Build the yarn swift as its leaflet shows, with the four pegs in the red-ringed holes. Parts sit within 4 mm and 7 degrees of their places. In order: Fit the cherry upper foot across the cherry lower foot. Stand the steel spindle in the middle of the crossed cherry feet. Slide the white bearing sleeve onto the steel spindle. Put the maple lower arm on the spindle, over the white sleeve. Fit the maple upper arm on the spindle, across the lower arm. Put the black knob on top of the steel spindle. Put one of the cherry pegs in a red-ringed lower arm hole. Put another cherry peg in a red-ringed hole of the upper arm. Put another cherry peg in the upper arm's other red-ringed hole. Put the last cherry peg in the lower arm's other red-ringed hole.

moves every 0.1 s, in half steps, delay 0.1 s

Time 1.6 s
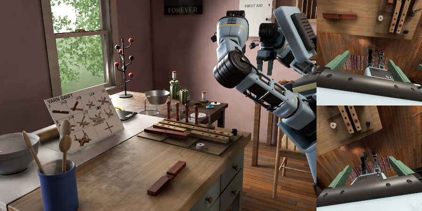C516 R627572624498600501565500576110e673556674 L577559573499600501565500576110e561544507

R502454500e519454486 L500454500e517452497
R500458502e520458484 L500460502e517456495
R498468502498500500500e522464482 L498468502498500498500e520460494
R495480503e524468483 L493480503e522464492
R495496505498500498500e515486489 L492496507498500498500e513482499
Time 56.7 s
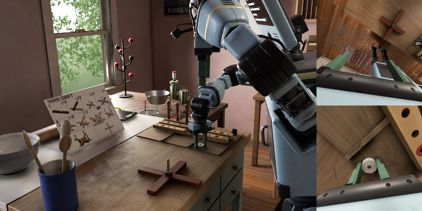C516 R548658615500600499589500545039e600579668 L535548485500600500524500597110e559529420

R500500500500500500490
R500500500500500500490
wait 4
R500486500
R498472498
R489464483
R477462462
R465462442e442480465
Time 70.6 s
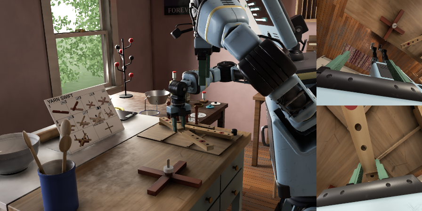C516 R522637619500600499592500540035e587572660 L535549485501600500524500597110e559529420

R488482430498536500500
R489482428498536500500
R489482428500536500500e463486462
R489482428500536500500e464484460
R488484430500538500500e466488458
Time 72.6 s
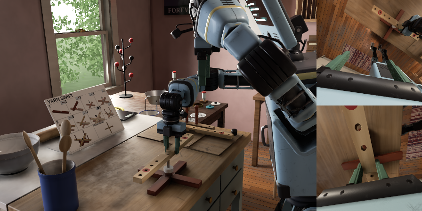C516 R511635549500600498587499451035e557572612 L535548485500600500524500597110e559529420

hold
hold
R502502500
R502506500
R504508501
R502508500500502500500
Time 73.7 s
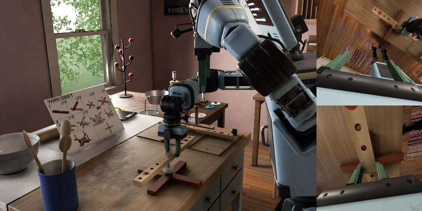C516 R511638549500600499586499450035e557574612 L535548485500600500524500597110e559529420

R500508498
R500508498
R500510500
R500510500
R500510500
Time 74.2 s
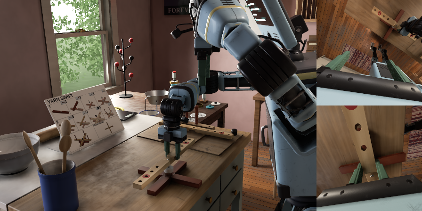C516 R511641549500600499586499450035e557575612 L535548485500600500524500597110e559529420

R500510500
R500510500
R500508498
R500508498
R500510500
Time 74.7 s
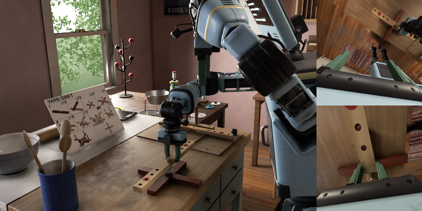C516 R511645549500600499586499450035e557577611 L535548485500600500524500597110e559529420

R500510500
R500508500
R500508498
R500508498
R500498500
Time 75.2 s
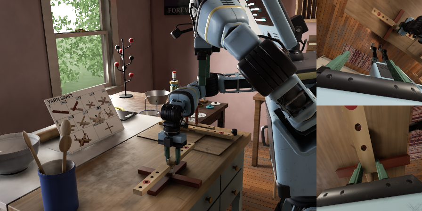C516 R511647549500600499586499450036e557578611 L535548485500600500524500597110e559529420

hold
hold
hold
hold
hold
R500500500500500500517
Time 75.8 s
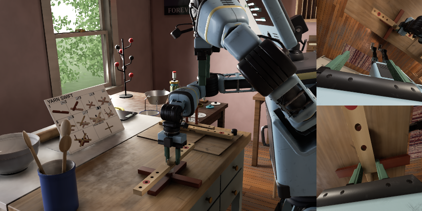C516 R511647549500600499586499450035e557578611 L535548485500600500524500597110e559529420

hold
hold
hold
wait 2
R500494500
R500486500
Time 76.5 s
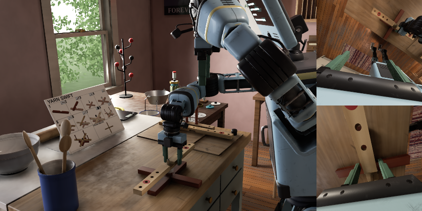C516 R511647549500600499586499450052e557578611 L535549485501600500524500597110e559529420

R500478500
R502470502
R506458518
R512450539500502500500
R524458569500510500500
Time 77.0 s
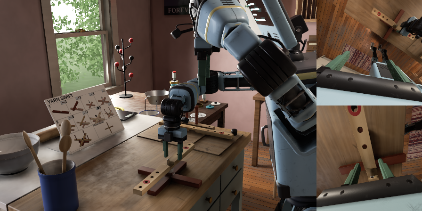C516 R512640551500600499587499450052e557574613 L535549485501600500524500597110e559529420

R532470589500520500500
R535486595500530500500
R532494591500536498500
R530500580500538498500
R526500571500538498500
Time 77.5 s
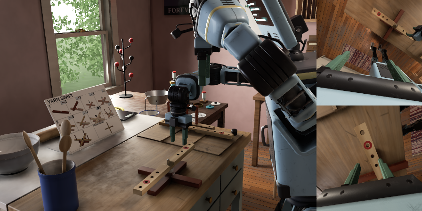C516 R520633573499600499574499433052e566570635 L535548485501600500524500597110e559529420

R525502567500538498500
R523504564502538498500
R523506564502538500500
R523506564500538500500e543494546
R525506567500538500500
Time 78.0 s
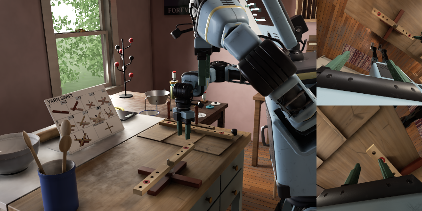C516 R526634591500600499546500411052e576570650 L535548485501600500524500597110e559529420

R523506566500538500500
R523508564500538498500
R523508564500538498500
R523506564502538498500
R525506567502538500500
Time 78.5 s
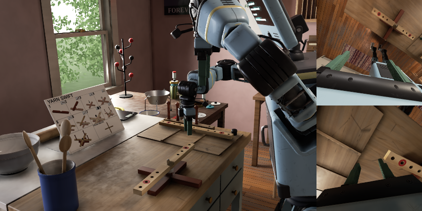C516 R532636609500600499512499401052e589570661 L535549485501600500524500597110e559529420

R525506565500538500500
R523508564500538500500
R523508564500538498500
R523508566500538498500e550498525
R524510570500538500500e550498523
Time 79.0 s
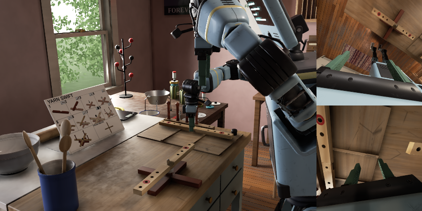C516 R540638628500600499473499404052e605571671 L535548485500600500524500597110e559529420

R527510575500538500500
R531514586500534500500
R533518595502530500500
R534522593502520498500
R531524584500510498500
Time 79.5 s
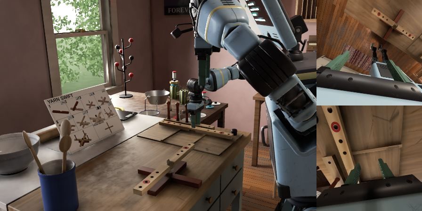C516 R547641648500600499446499416052e618572675 L535548485500600500524500597110e559529420

R525526567500504500500
R518526549
R510524529
R505518513
hold
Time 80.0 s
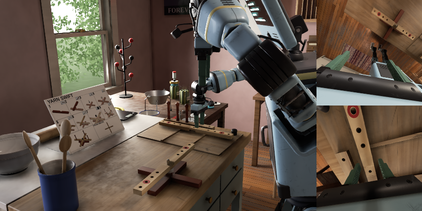C516 R553648665500600499442500419052e627575677 L535548485500600500524500597110e559529420

R500502500
hold
hold
R500510498
R502520498
R502528500
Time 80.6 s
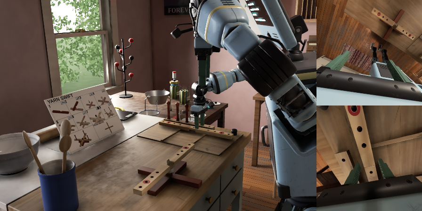C516 R553650665500600500442500419052e627576677 L535548485500600500524500597110e559529420

R502528500
R502524498
R502516500
hold
R500502500
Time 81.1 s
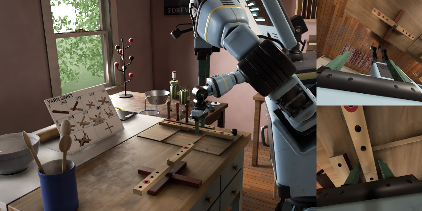C516 R553656665500600500442500419052e626577677 L535548485500600500524500597110e559529420

R500500500500500500460
R500500500500500500460
R500500500500500500460
R500500500500500500462
hold
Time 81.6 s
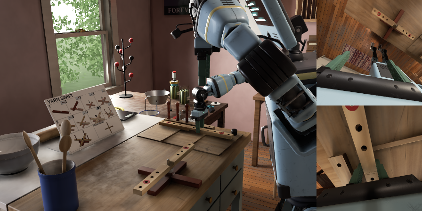C516 R553656665500600500442500419035e626577677 L535548485500600500524500597110e559529420

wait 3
R500486500e500488500
R498472498
R493454486
R490446469
R481444443
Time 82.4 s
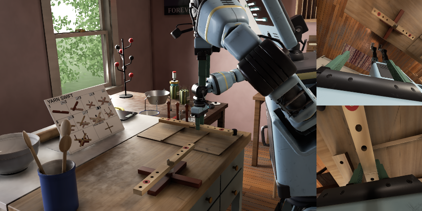C516 R553650663500600500442500419035e626575677 L535548485501600500524500597110e559529420

R474452419
R471462406500498500500
R468470401
R469478397500496500500e431486479
R469482397e426486474
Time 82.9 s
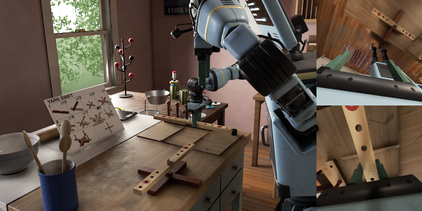C516 R545638637501600500443500418035e612571673 L535548485500600500524500597110e559529420

R469484397500496500500e425490470
R469488397498496500500e424494464
R469488397498496500500e423492457
R469488397500496500500
R469490397
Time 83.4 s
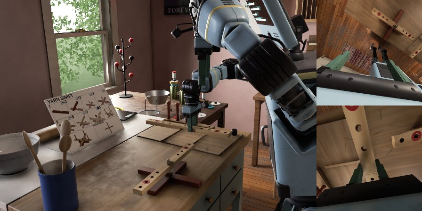C516 R537635612502600499445500416035e595569665 L535548485500600500524500597110e560528420

R467490397500496502500
R467490397
R469488397500496502500
R469488397500496500500e436490425
R469490397500496500500e439490420
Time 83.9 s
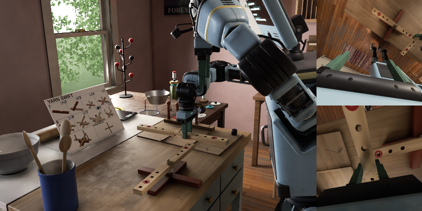C516 R528632581502600499448500415035e572568644 L535548485500600500524500597110e559529420

R467492397e444496415
R469492397500498502500e451500412
R469494397e458502407
R468498399500498502500e465504405
R471502406e472506408
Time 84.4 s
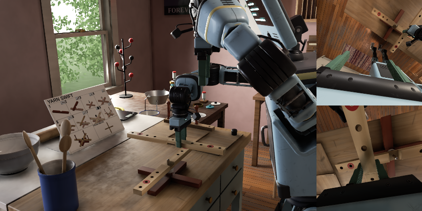C516 R520631556502600499449500414035e561568625 L535548485500600500524500597110e559529420

R474508419e479508418
R479514436
R486516452
R492516472
R495514487
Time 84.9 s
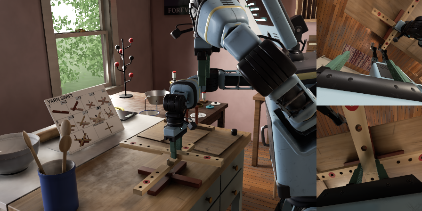C516 R515634538502600499450500413035e555571604 L535549485501600500524500597110e559529420

hold
hold
hold
R502502500
R502504500
R502508498
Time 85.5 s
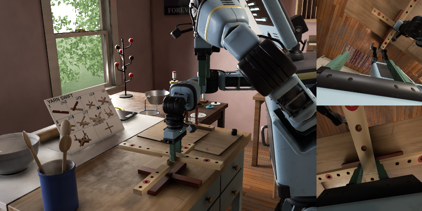C516 R514636537501600499450500413035e555572602 L535548485500600500524500597110e559529420

R502508498
R502508498
R502506498
R502508498502498502500
R502508498
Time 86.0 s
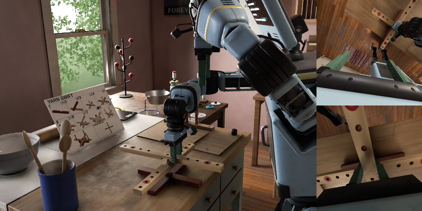C516 R515638536501600499450500413035e555573602 L535548485500600500524500597110e559529420

R502508498
R500508498
R500508500
R500508500
R500510500
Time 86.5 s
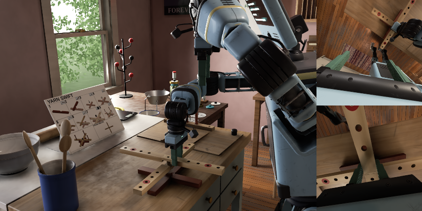C516 R515641536501600500451500413035e555575602 L535548485500600500524500597110e559529420

R500510500
R500510500
R500508500
R500508500
R500508500
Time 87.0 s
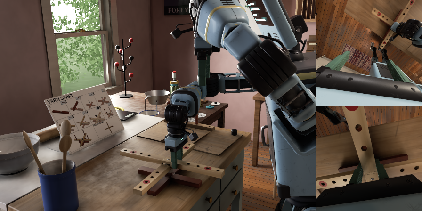C516 R515644536501600500451500413035e555576601 L535548485500600500524500597110e559529420

R500510500
R500510500
R500508500
R500508500
R500508500
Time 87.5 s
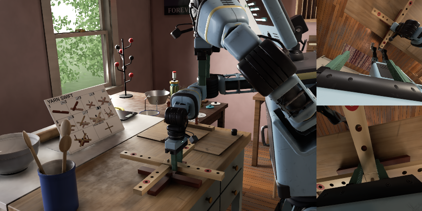C516 R515647536501600499451500413035e555578601 L535548485500600500524500597110e559529420

hold
hold
hold
R500502500500500500517
hold
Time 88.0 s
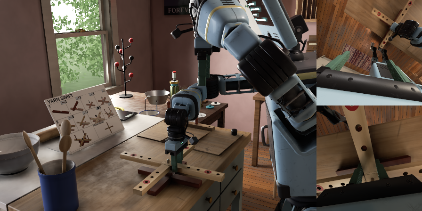C516 R515647536500600500451500413036e555578601 L535548485500600500524500597110e559529420

hold
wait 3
R500492500
R500486500
R500478500
R502470502
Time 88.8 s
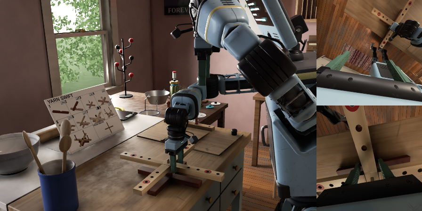C516 R515646536500600500451500413052e555577601 L535548485500600500524500597110e559529420

R509458514
R522450531
R539456555498500498500
R552468574
R560482586499498496500
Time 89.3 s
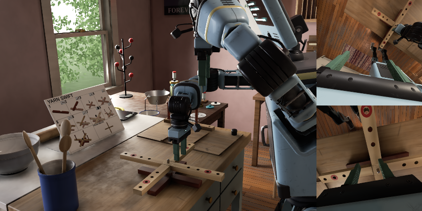C516 R521635545501600499451499413052e558570616 L535548485500600500524500597110e559529420

R563490589497496495500
R565496587497496493500
R565500587498496491500
R565504589498496491500
R565506589498496491500e563498587
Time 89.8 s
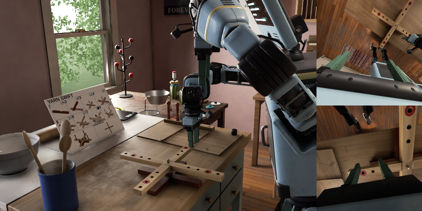C516 R536633566504600497453499412052e567569637 L535549485501600500524500597110e559529420

R565506587497496493500e569498582
R563506587495494493500e575502579
R565510587496494491500
R563508587498496491500
R563506587498496491500
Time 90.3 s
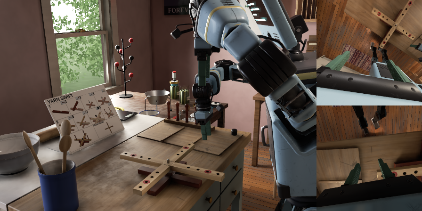C516 R554635590511599494457499410052e587570660 L535549485501600500524500597110e559529420

R565506587498496491500
R565506587497496493500
R564508585497494493500
R563508587498494491500
R563508587498496491500
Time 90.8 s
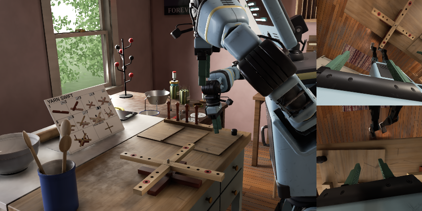C516 R573637616518598492462499408052e620573675 L535548485500600500524500597110e559529420

R561510587499496494500
R561512587499496496500
R561514587499498496500
R560516584
R555518577500498498500
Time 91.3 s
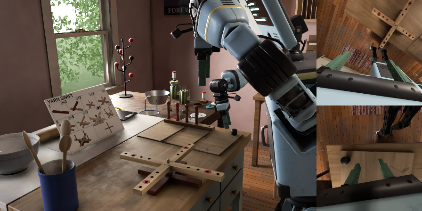C516 R588639637523597490464499407052e644574677 L535548485501600500524500597110e559529420

R547520567
R536524553
R527524538
R515520524
R506516511
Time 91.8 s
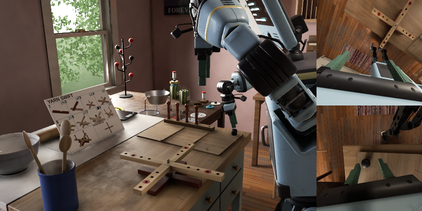C516 R600646654523597490465499406052e661574674 L535548485501600500524500597110e559529420

R502510502
hold
hold
hold
R499510504
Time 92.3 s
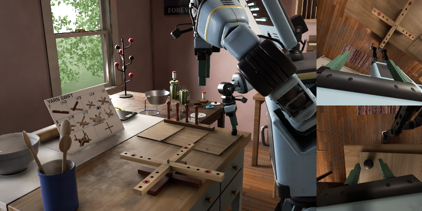C516 R601648655523597491465500406052e661574674 L535548485500600500524500597110e559529420

R499522506
R499532506
R499534504
R500528502
R500518500
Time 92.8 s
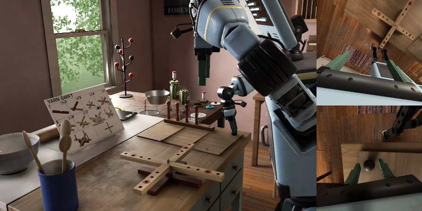C516 R600655656524597491465500406052e659574675 L535548485500600500524500597110e559529420

hold
hold
R500500500500500500460
R500500500500500500460
R500500500500500500460
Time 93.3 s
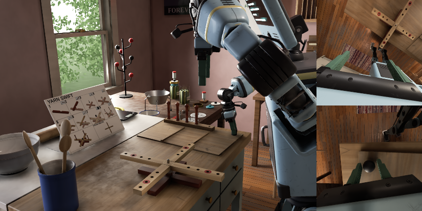C516 R600656656524597491465500406033e658575675 L535548485500600500524500597110e559529420

R500500500500500500490
R500500500500500500490
R500500500500500500490
R500500500500500500490
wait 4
R500486500
R498470498
R490456488
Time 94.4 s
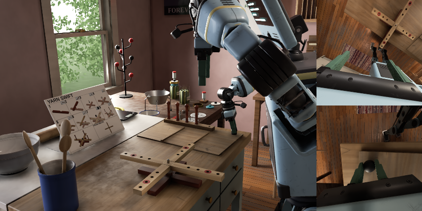C516 R600653656523597491465500406031e659574675 L535548485500600500524500597110e559529420

R479448475
R461448453
R445454433
R435464423
R433472418e400490510
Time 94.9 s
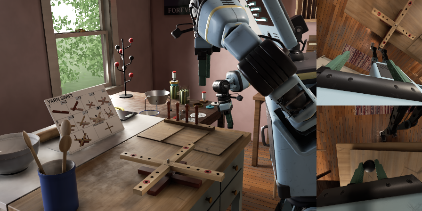C516 R589640642524597491465500406031e646575677 L535548485500600500524500597110e559529420

R432478416
R430480414
R430486414
R432488416
R430488416
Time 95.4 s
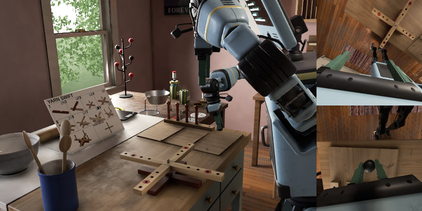C516 R572636621524597491465500406031e622572676 L535548485500600500524500597110e559529420

R432490414
R432492414e396490449
R430492416
R430490416
R432490414
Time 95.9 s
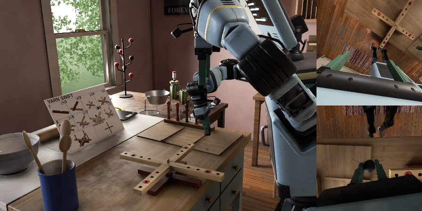C516 R554633598524597490465500406031e593570664 L535548485500600500524500597110e559529420

R430490416502500502500
R430490416
R430490416
R430490414
R430492414
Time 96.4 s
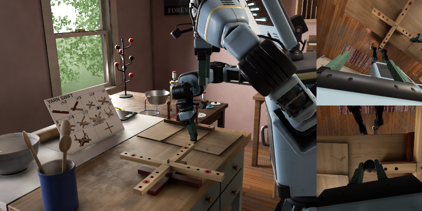C516 R535630575524597491465500406031e571570643 L535548485500600500524500597110e559529420

R430494416
R430496416
R432500416
R436504423
R443508433
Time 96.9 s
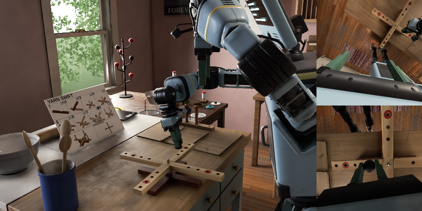C516 R515629550524597491465500406031e556571610 L535548485500600500524500597110e559529420

R454512445
R466518460
R478520477
R489516492
R496508499
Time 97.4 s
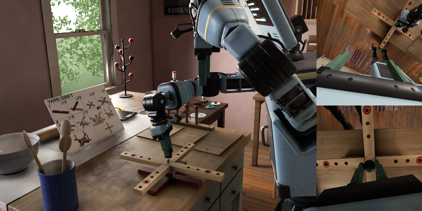C516 R508633540524597491465500406031e555574594 L535549485500600500524500597110e559529420

hold
hold
hold
R500502500
R502504500
R502506498
